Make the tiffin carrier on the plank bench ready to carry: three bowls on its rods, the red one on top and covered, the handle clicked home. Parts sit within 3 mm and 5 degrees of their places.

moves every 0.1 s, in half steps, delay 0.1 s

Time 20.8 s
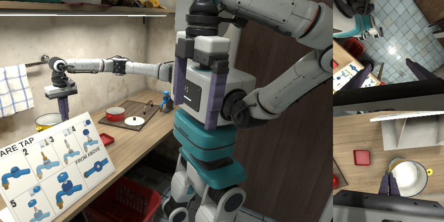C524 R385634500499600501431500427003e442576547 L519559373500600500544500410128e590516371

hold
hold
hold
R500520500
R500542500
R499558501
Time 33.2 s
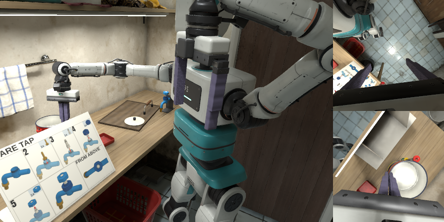C524 R389639488500599486400500500004e443581549 L519559373500600500544500410128e590516371

R499532499
R500524500
R500518500
R500510500
R500504500500498500517
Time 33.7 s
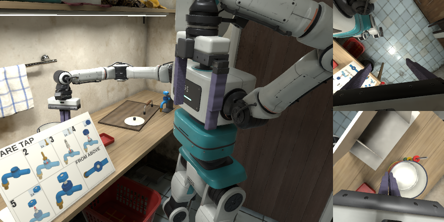C524 R389646487500599486400500500004e444584549 L519559373500600500544500410128e590516371

hold
hold
hold
hold
hold
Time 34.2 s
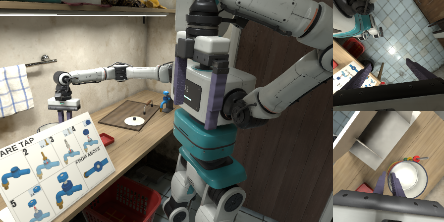C524 R389647487500599486400500499021e443584549 L519559373500600500544500410128e590516371

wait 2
R500474500
R500444500
R500418500500502500500
R506410508500506500519
R525430538500512500500
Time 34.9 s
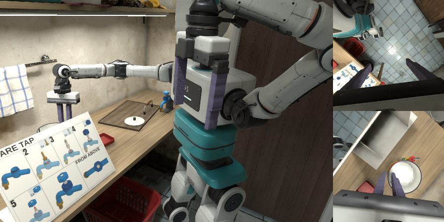C524 R389633488499599486400499500021e443578549 L519559373500600500544500410128e590516371

R544464571501520499500e532482582
R557496593500526500500e550494603
R561518600499530499500
R564528602500530497500
R566530601500530497500
